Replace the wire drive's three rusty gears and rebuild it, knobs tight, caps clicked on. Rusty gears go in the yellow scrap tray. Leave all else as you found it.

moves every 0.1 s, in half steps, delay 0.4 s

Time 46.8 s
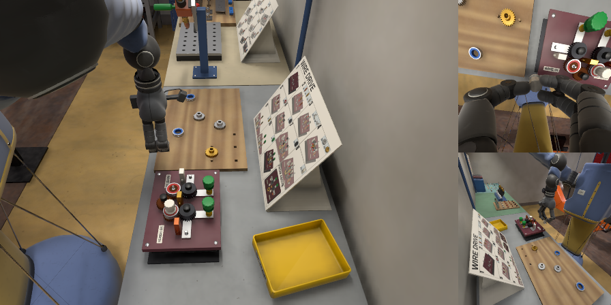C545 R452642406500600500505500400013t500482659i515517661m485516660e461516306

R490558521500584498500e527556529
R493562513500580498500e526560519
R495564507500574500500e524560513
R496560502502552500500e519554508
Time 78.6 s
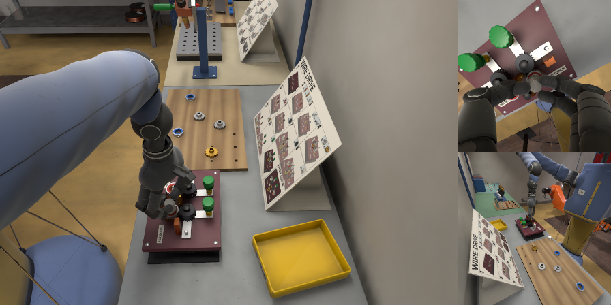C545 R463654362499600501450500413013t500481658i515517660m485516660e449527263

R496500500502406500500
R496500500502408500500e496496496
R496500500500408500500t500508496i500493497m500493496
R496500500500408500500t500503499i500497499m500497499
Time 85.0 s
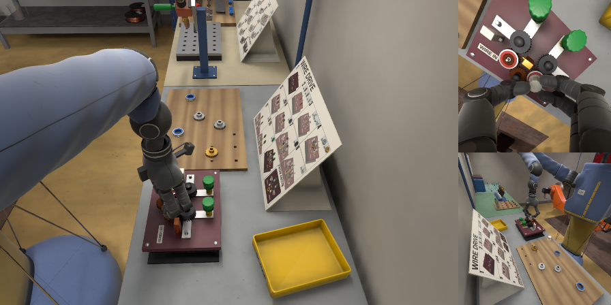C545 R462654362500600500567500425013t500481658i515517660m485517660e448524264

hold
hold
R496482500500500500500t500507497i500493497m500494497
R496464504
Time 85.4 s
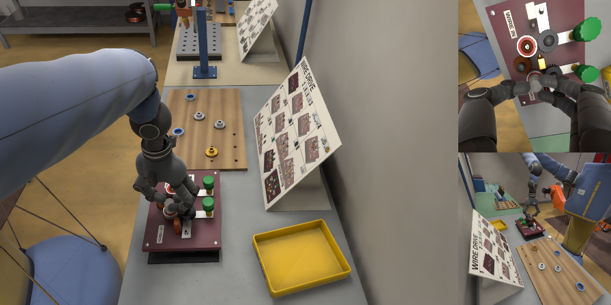C545 R462654362500600500597500476013t500481658i515517660m485517660e448522265

R498448514500506500500
R498444532500512500500i500493496e494470519
R496456573500516500500e515464561
R496474613500522500500t500508496i500492495m500493496e539472600
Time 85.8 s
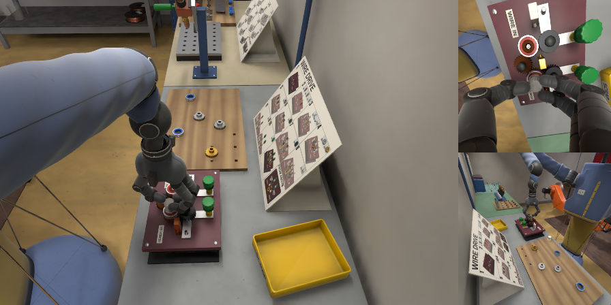C545 R462653362500600500597500476013t500481658i515517660m485517660e447522265

R496490633498526500500t500509496i500491495m500492496e551484621
R495498637500528500500t500510495m500491495e548492626
R495510633502528500500e544504622
R494522629502528500500e544518622
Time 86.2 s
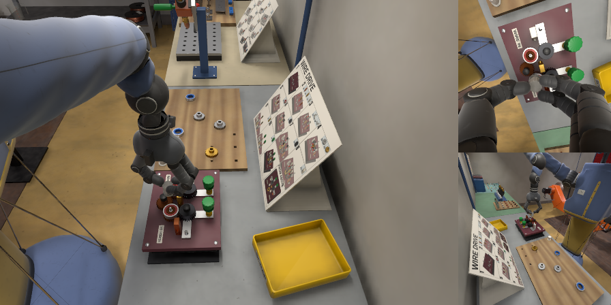C545 R462642370500600500595500469013t500481658i515517660m485517660e447515271

R496554613502528500500e547542614
R498582595502526498500e547562599
R498598559502524498500e542572570
R497596527502520498500
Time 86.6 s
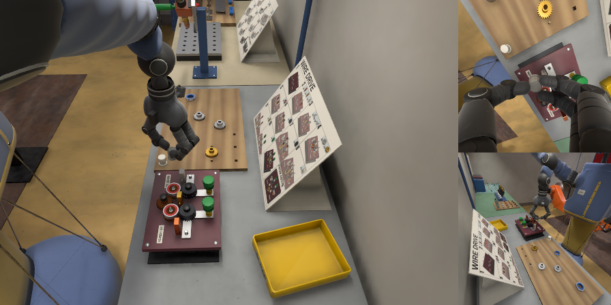C545 R461643400499600499586500450013t500481658i515517660m485517660e457511301

R499580506504512498500
R500562500
R498538498
R496518500t500507497i500493496m500493497
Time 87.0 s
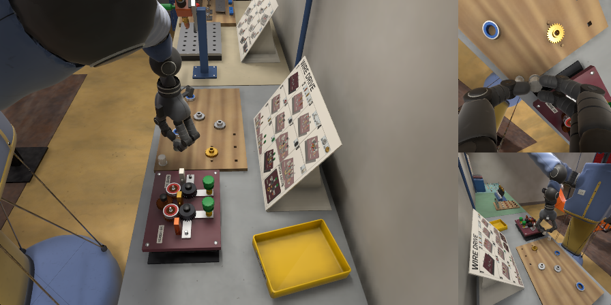C545 R460659420499600498575500433013t500481658i515517660m485517660e467522325

R498504500t500502499i500497499m500498499
R498500500t500499500i500501500m500501500
Rt500498500i500502500m500502500
Rt500496500i500504500m500504500
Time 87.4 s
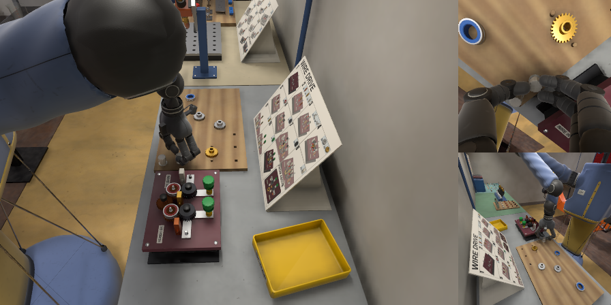C545 R460673421499600500571500430013t500481658i515517660m485517660e471533328

Rt500495500i500505500m500505500
R498498500t500495500i500505500m500505500
Rt500497500
Rt500499500
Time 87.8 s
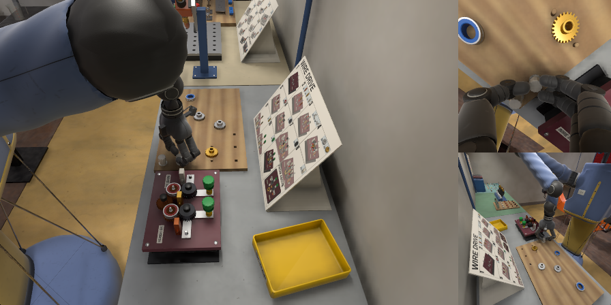C545 R460674421500600500571500430015t500480658i515517660m485517660e471533328

hold
hold
hold
R498484502
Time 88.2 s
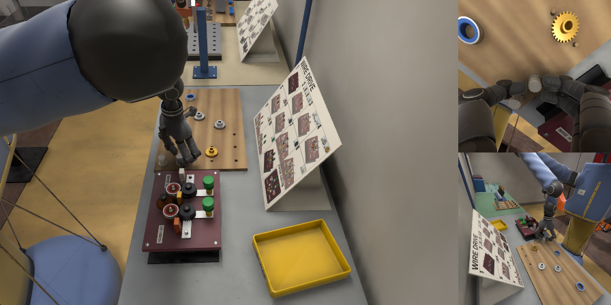C545 R460674421500600500571500430026t500475658i515523660m485523660e471533327

R498464500500502500500t500504501i500497500m500497500
R498434496500518500500t500504499i500497499m500497499e484462480
R495412489500534500500t500503500i500497500m500497500e476450468
R493398469498546500500t500503499i500497499m500497499
R490402445498552502500t500500501i500499500m500499500
R489424417500554502500t500502499i500497499m500497499
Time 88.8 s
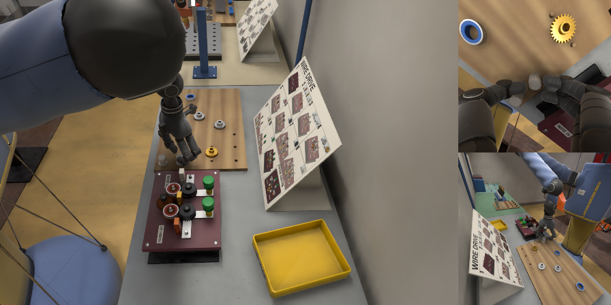C545 R460671421500600500571500429025t500476659i515523660m485523660e470531326

R486452395498554502500t500499500i500501500m500501500e469488383
R485478383498554502500e467500381
R483494383498554500500e467514381
R484510387498554500500e467528385
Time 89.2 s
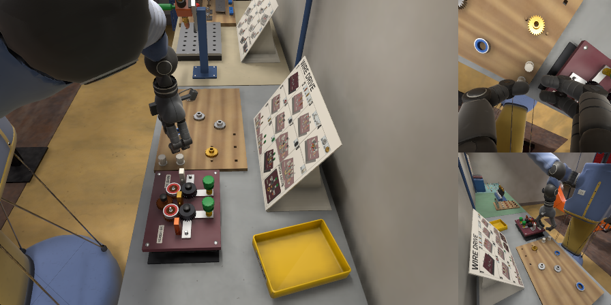C545 R459650414500600501544500410018t500479658i515520660m485519660e464520314

R485520397498550502500e469536397
R490530427498538502500
R493534458496526500500
R496524484496516500500
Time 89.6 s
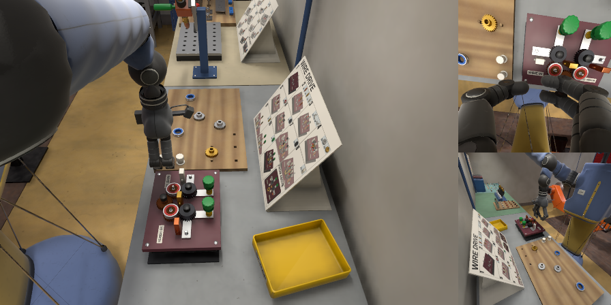C545 R457644389500600501504501400019t500479658i515520660m485520660e457519287

R496512498498508500500
R496504500
hold
hold
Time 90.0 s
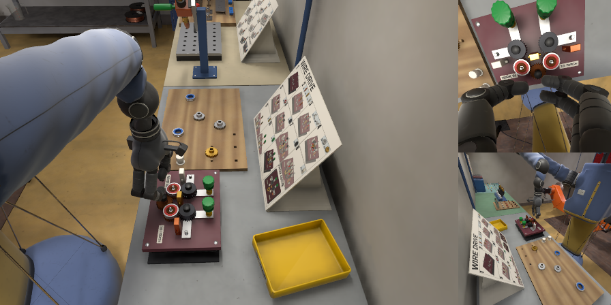C545 R455650372500600501474501403019t500478658i515520660m485520660e453526271

hold
hold
hold
R498512500
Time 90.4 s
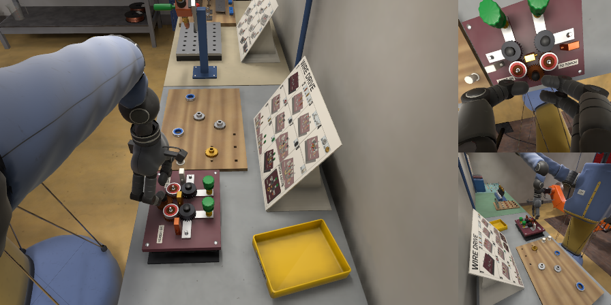C545 R455652371499600500471500404019t500478658i515520660m485520660e453527270

R498526500
R498534502500500498500
R498534502e511520505
R498522502
R498508502t500504500i500496500m500496500
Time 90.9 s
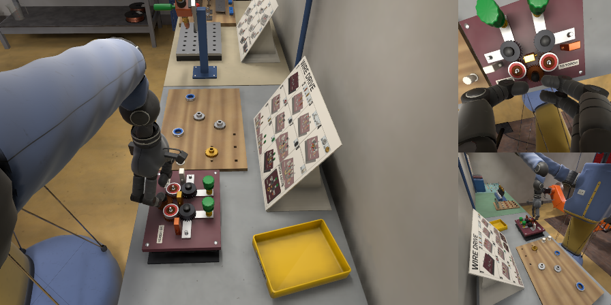C545 R455655371499600500471500404020t500478658i515520660m485520660e454528270

R498502502t500505500i500495500m500495500
R498500504
Rt500503500i500501500m500495500
Rt500503500m500495500
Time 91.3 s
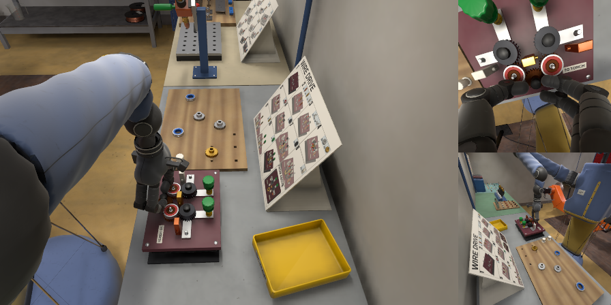C545 R455661371500600500471500404019t500479658i515520660m485520660e456532272

Rt500500501m500495500
Rt500498500m500495500
R496500500m500495500
Rt500503498i500498499m500498499
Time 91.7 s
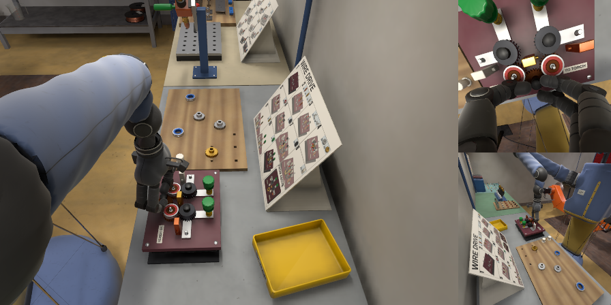C545 R455661371500600500471500404010t500484658i515519660m485514660e457532273

R498500502t500511494i500492496m500494495
Rt500517490i500487494m500489493
Rt500517490i500485493m500489493
Rt500517490i500483493m500492496
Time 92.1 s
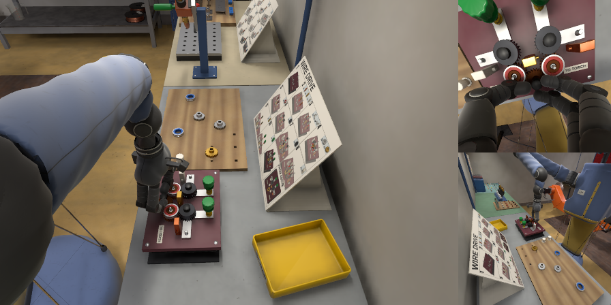C545 R455661372500600500471500404008t500483658i515519659m485508660e457532273

Rt500515491
R498490500t500516490i500482492
R496484500t500517489i500480491m500493496
Ri500480490
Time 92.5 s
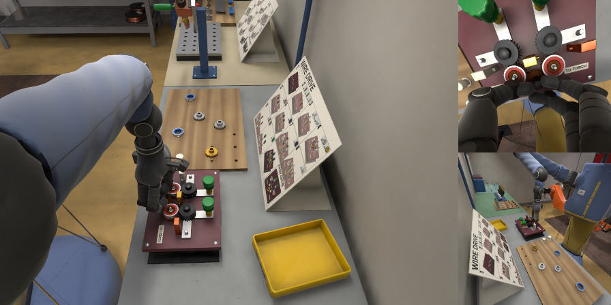C545 R455661372500600500471500404000t500488657i515519659m485501655e457532273

R498492500t500515491i500480491m500494497
Rt500511494i500483492m500496498
Rt500510494m500497498
Rt500510494
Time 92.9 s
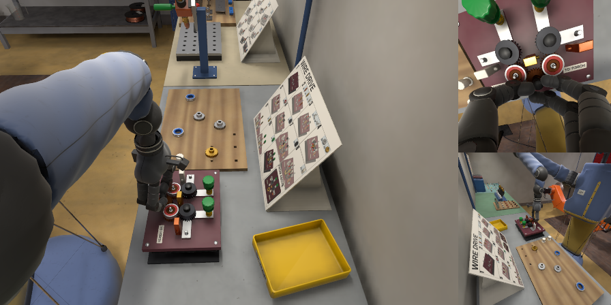C545 R455660372500600500471500404000t500490657i515520660m485500655e456531273

Rm500497498
R496494502t500508496i500487494m500498499
R496482500t500503499i500495499m500499500
R496468502500502500500t500499500i500501500m500501500
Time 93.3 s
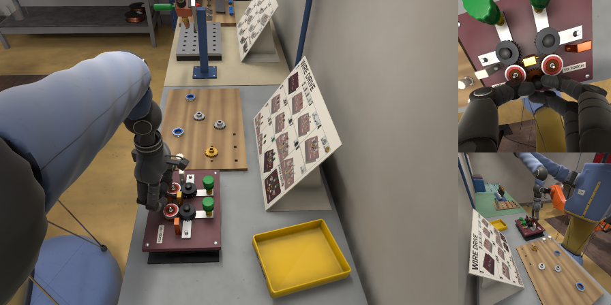C545 R456660372500600500471500404000t500489657i515520661m485500656e456531272

R497450510500510500500
R498442522500518500500e489466509
R498446557498532500500e507462546
R498458593498544500500e527472584
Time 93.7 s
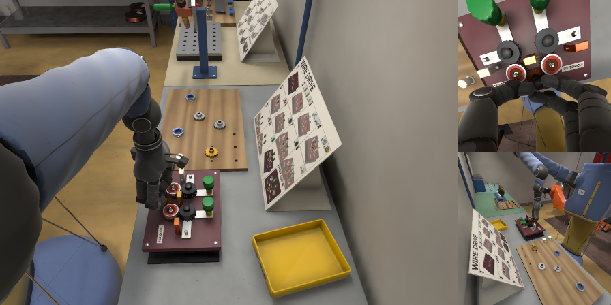C545 R455657372500600500470500404000t500488658i515520662m485501656e456531272

R501476619498552500500i500498499e538480609
R502490627500554500500t500501499e539490618
R500500627500554500500e537502619
R498508627502556500500i500498499e533512617
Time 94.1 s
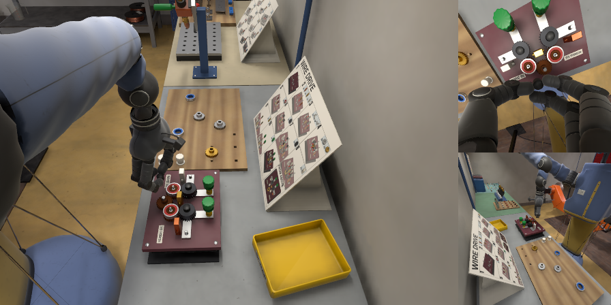C545 R455646380500600500453500412002t500487658i515522661m485501656e455523277

R498526623502556500500t500501499e533528615
R500546613502554498500i500497499e534544611
R500576593502554498500e536566593
R499598566502554498500t500501499e534582573
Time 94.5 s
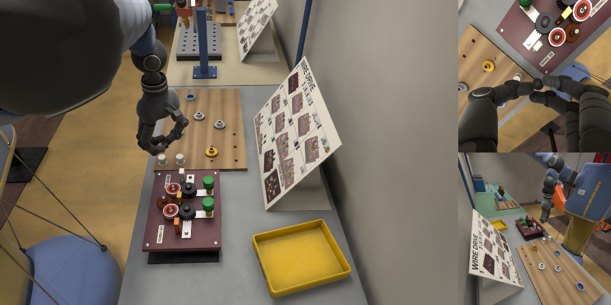C545 R456645408500600499421499439002t500487658i515522661m485501656e462520304

R500600534502544498500e529582543
R499586512502532498500i500497499e522568520
R498570500502518498500t500502499
R498554498
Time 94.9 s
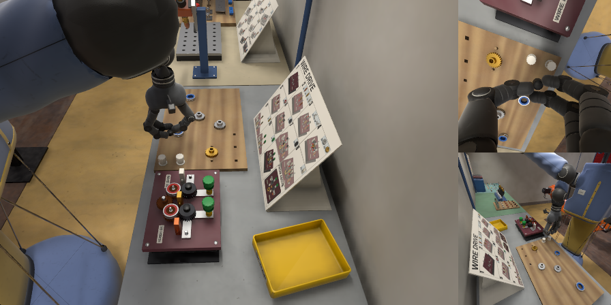C545 R456658431500600499403499476001t500487657i515521661m485501656e469528330

R498532500
R498514502t500498499i500502499m500504500
Rt500490500i500507499m500515502
R496500500t500489500i500508498m500515503
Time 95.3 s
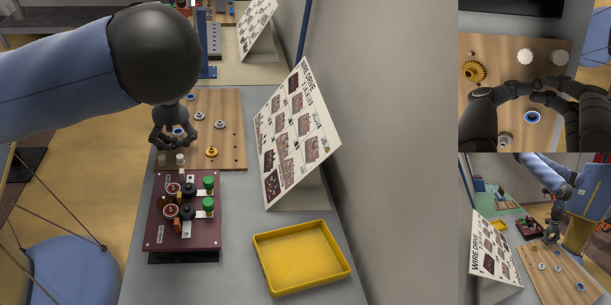C545 R455676434500600499400500497001t500487657i515521661m485501656e474542338

Rt500492501i500505499m500514503
Rt500498501i500499500m500508502
Ri500496501
Ri500494501m500503501
